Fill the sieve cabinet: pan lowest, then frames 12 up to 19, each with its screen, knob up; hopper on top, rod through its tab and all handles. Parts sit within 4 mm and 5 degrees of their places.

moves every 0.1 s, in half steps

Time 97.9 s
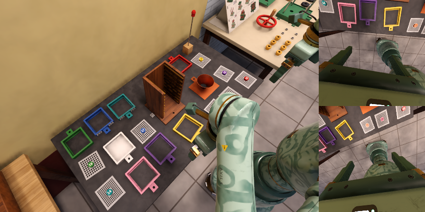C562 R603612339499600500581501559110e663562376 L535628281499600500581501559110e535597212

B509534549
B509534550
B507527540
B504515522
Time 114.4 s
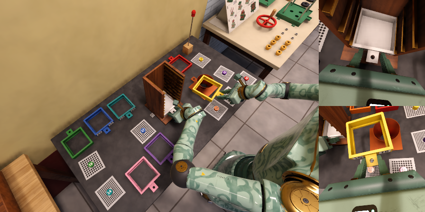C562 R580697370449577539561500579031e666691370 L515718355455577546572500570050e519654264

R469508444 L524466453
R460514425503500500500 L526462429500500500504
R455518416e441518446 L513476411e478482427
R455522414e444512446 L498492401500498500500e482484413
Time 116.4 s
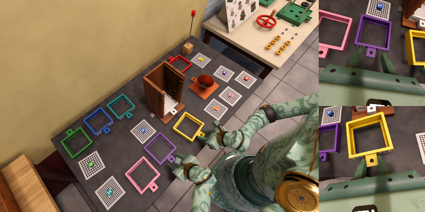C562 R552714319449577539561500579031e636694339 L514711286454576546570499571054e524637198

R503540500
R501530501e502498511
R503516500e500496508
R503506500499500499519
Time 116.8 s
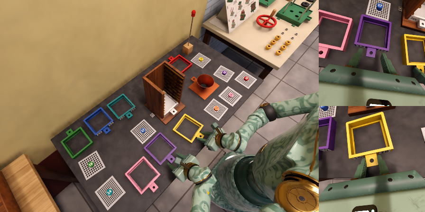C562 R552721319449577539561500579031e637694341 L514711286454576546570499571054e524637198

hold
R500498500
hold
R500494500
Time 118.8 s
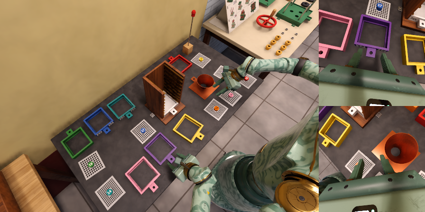C562 R578700382446583489479499598047e678667392 L514711286454576546570499571054e524637198

R544498596499462499500
R545504595499462499500
R548508592500462500500
R548512589500462500500
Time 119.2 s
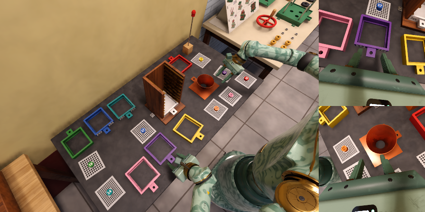C562 R587701400451584476456500590047e684661395 L514711286454576546570499571054e524637198

R551518587500462500500
R551522584500462503500
R554528578500462503500
R551532572500464503500
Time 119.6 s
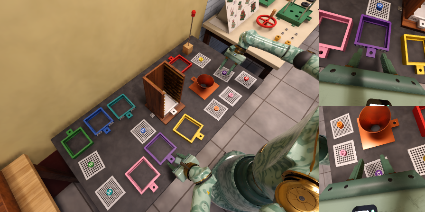C562 R598706418458582462433500574047e680660396 L514711286454576546570499571054e524637198

R541526555501472501500
R529520536500480500500
R515510519
R505504506501496499500
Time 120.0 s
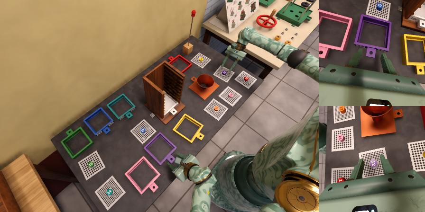C562 R604710427464582455422500563047e672659397 L514711286454576545570499571054e524637198

hold
hold
hold
hold
R501512499 L497512506
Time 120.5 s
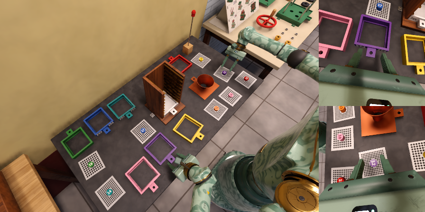C562 R604710427464582455422500562047e672659397 L514711286454576546570499571054e524637198

R501526499 L494524508499498501500
R501538499500502500500 L493536510
R501542499 L493540510499498499500
R503534500 L497534506
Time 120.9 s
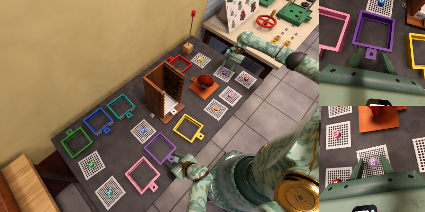C562 R605717426464582456422500563047e670662396 L512718288454577544569500572054e522641202

R501522499 L499524501
R501512499 L501512499
hold
hold
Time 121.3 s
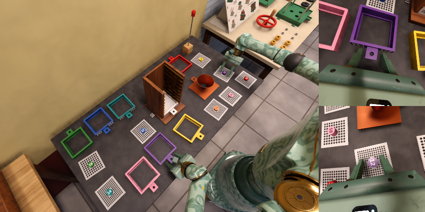C562 R605721426464582456422500563047e669663395 L512721288454577544569500572054e521643204

R500498500500500500466 L500498500500500500462
hold
hold
hold
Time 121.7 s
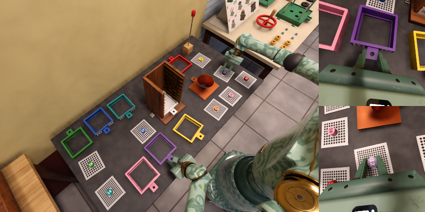C562 R605721426464582456422500563027e669663395 L512721288454577544569500572031e521643204

R501496499 L500496500
R501478499 L500480500
R499456499 L503460503
R486436483 L515448516501500501500
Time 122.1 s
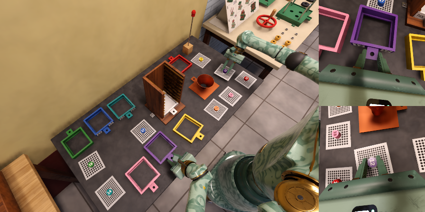C562 R605716426464582456422500563027e671661396 L512717289454577544569500572031e522641203

R470428465499502501500 L531448534503500503500
R454432448498504504500 L549462553504502504500e478518553
R441442434497504506500 L563482567e472536581
R436452426496504504500 L570492574501504501500e475546602
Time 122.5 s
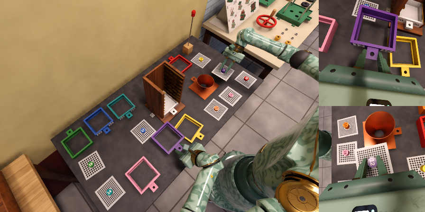C562 R594701414461581456424499565027e675659397 L524709301453575546570500572031e518644212

R435456424496504504500 L571494576
R435460421497502506500 L568490576
R436466420497502506500 L561490571499502499500
R436472420496504504500 L548490557497502497500e502522584
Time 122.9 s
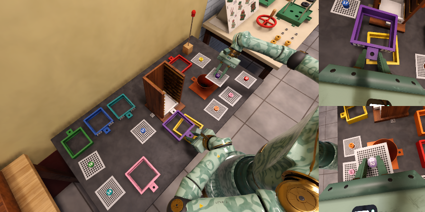C562 R581694400458579456426498567027e671660396 L536708315454576546571501570031e515655235

R435476416 L533492538500502497500e502510558
R435482416497502503500 L515496519e502504528
R436488414497502503500 Le501502507
R435490416497502503500 L500498500
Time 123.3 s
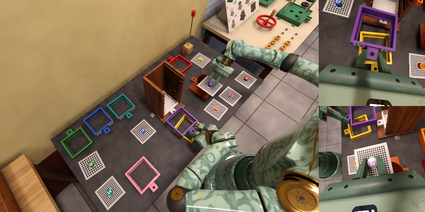C562 R566690380455577455427498569027e662662394 L540707320455576546572500570031e515656243

R435496416496502501500 L501498499500500500500
R435500416496502501500
R435504416494502500500
R433504417494502500500
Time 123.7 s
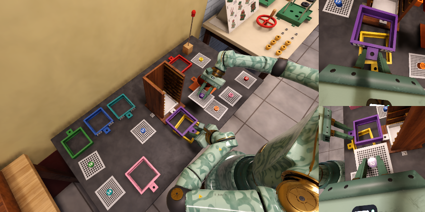C562 R553691364455576453428501569027e649664389 L540707320455577546572500570031e515656243

R433506417494502497500
R432506419494502497500
R430506420493502496500
R430504426493502496500
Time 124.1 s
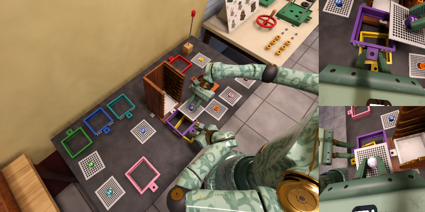C562 R536693344457575449429507570027e633665380 L540707320455577546572500570031e515656243

R433502428493502496500
R447502443493502496500
R464502462
R482500484499502499500
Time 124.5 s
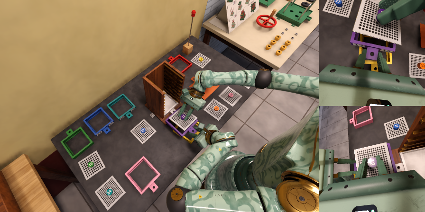C562 R526693333459574446430512570027e621662370 L540707320455577546572500570031e515656243

hold
R500498500
hold
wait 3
R500510500
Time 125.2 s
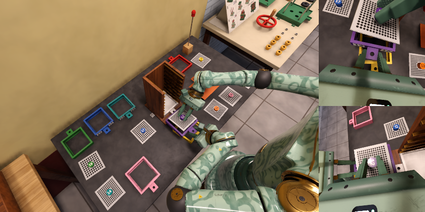C562 R526693333459574447430512571027e620662369 L540707320455577546572500570031e515656243

R499520501501502501500
R499526501
R500524503
R501524501
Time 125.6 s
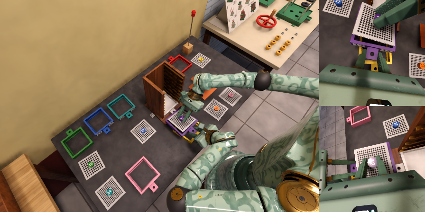C562 R525698334458574447431511571027e620664368 L540707320455577546572500570031e515656243

R501522501503500500500
R501520501511500500500
R501518499518500499500
R500516497521500499500
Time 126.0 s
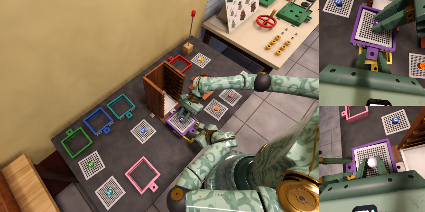C562 R525703334458578453431506572027e620665367 L540707320455577546572500570031e515656243

R500516497521500499500
R500510497514500500500
R501502499506500500516
hold
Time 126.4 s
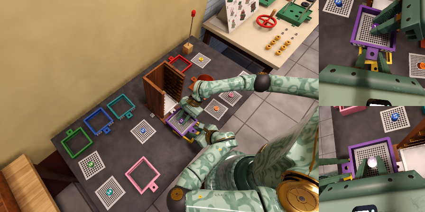C562 R525705334458582461431499572027e620665366 L540707320455577546572500570031e515656243

hold
hold
R501496499
R501480499
R500464500
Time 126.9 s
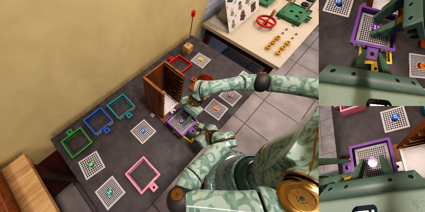C562 R525704334458582461431499572043e619664367 L540707320455577546572500570031e515656243

R500458500
R501460499
R501476499
hold
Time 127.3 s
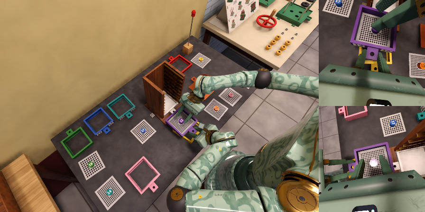C562 R525696333458582461431499572043e619661369 L540707320455577546572500570031e515656243

R500498500
hold
hold
hold
R501498499
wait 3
Le510524488
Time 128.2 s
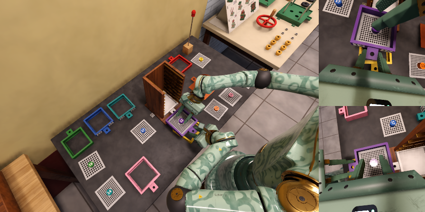C562 R525696333458582461431499572043e619661369 L540707320455577546572500570031e515656243

Le522548477
R501498499 Le528556471
Le532556473
Le535556476
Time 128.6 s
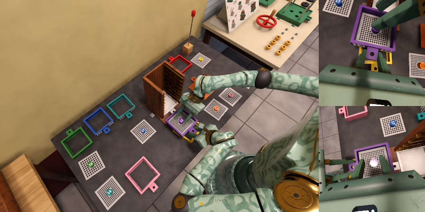C562 R525696333458582461431499572043e619660369 L540707320456577546572500570031e521666238

Le537556479
Le542556480
Le546556482
Le544548486
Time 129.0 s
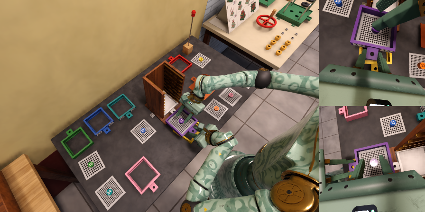C562 R525696333458582461431499572043e619661369 L540707320456577546572500569031e529678233

hold
hold
hold
R512498510 L501506518
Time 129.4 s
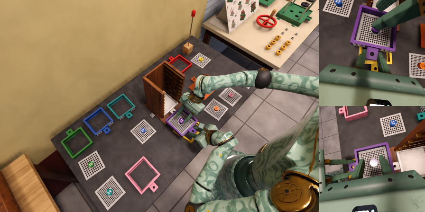C562 R525696333458582461431499572043e619660369 L540707320456577546572500570031e532681232

R528496524 L503512538499500501500
R545494543 L504514543
R558492556 L505512534
R565492560 L499506525
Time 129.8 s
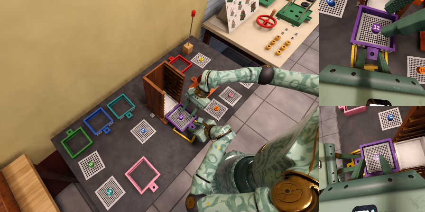C562 R534695342458582461431499572043e627662377 L540710328455577545572501570031e534684240

R566494562 L492500518
R564494563 L490498515
R560492559 L488498514
R549494544 L487498512
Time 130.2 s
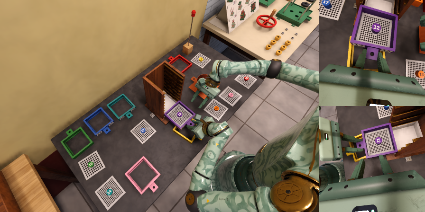C562 R547693355458582461431498572043e641663386 L538711332455577545572501570031e534684242

R534496531 L485498514
R516498515 L484498515
L482498516
L478498521
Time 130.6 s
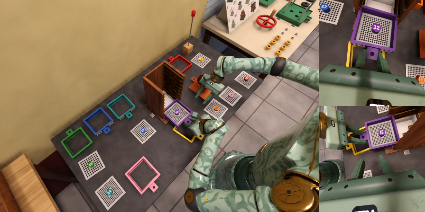C562 R552693359458582461431499572043e645662389 L535711335456577545572501570031e533683244

L471498530
L456498544
L443498556
L437498562e486474543
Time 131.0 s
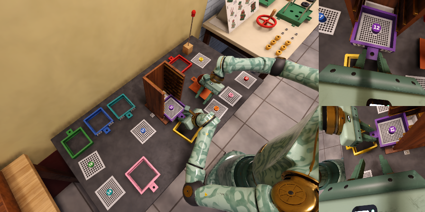C562 R552693359458582461431499572043e645662389 L526711345456577545572500570031e531680251

L439500560501500501510
L452498548
L465498533501500501514
L481498518
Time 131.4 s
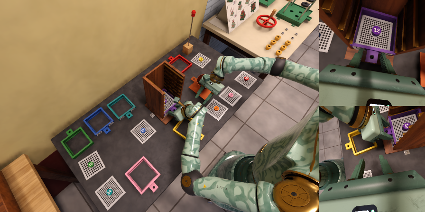C562 R552693359458582461431499572043e645662389 L516711354456577545572500570050e530676259

L493496504
L503486494
L513474479500502500500
L514468457499510499500
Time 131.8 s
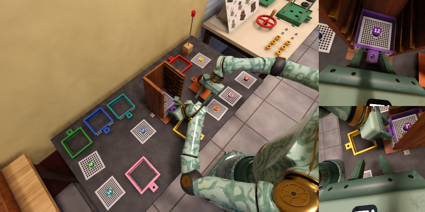C562 R551693359458582461431499572043e645662389 L516708354456578545572500569050e529676257

L502468438497518494500
L475482430496526490500
L450498429495532489504
L436504426496534490500
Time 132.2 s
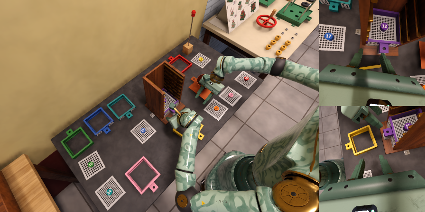C562 R551693359458582461431499572043e645662389 L512704340469581550583497556050e523670241

L432504421497532491500
L432502421499530493500
R501500499500498500500 L430502423500528494500
R506506495504490496500 L429504421500526497500
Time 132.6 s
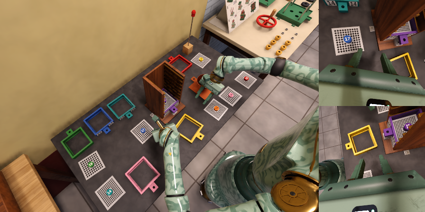C562 R552693359458582461430499572043e645662389 L498705324486583554593493536054e520660223

R513514488510480490500 L429504421501524501500
R519522479517466486500 L429506421503522503500
R525530474525454482506 L429508421503520503500
R526532470527450483500 L429510421504518504500
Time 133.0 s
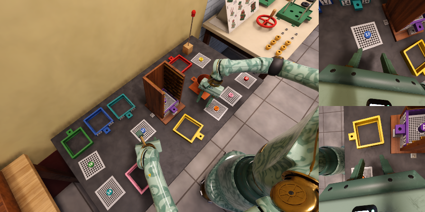C562 R555697356472588462418498557045e639660387 L484706309494582557597492522054e521654212

R528534471532448484500 L430512420505518506500
R526534473533446488500 L432514421505518509500
R525532474533446491500 L434514427507516510500
R523532475533450494500 L450512443505514509500
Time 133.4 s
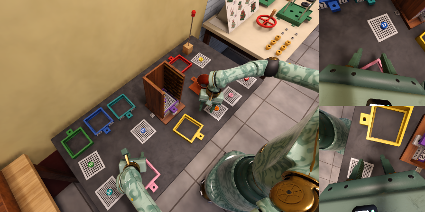C562 R561705349495598481401499517049e631657383 L467709291498578563600497507054e522654209

R519530477533452497500 L466508461504510507500
R516522482526462498500 L484502480
R510514488516474499500
R504506493508488500500
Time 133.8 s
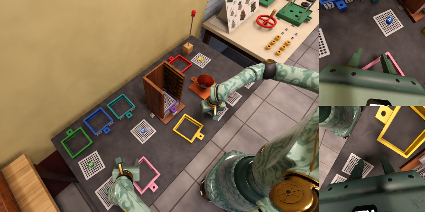C562 R564711345500600499401500488049e628658380 L463710285498577564600500502054e522655209

L501500501
R500498500500500500500
hold
R503500500
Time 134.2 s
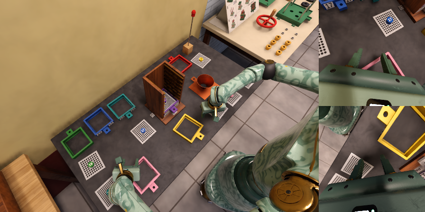C562 R564711345500600500401500486049e627658379 L463710286498577564600500503054e522655210

hold
hold
R500498500
B500501498
B500506490
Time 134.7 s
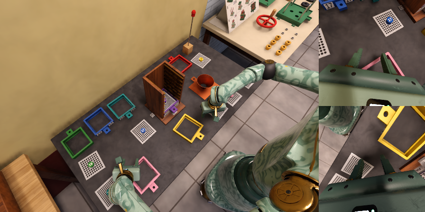C562 R564711345500600500401500487049e627658379 L463710286498577564600500503054e522655210

B501513480
B502519469
B503525459
B503531449
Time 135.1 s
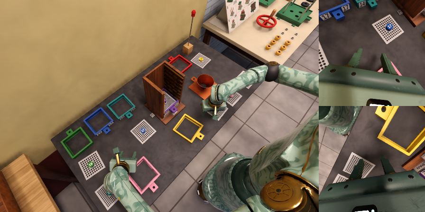C562 R565711347500600500400500495049e631658376 L459710297504577564600500494054e512655216

B504536441
B505540434
B505543428
B506546424
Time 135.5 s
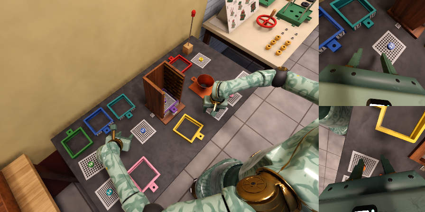C562 R568711351500600500401500514049e638658367 L454710323516577562597500475054e490655233

B506548421
B507549420
B507549420
B507548421
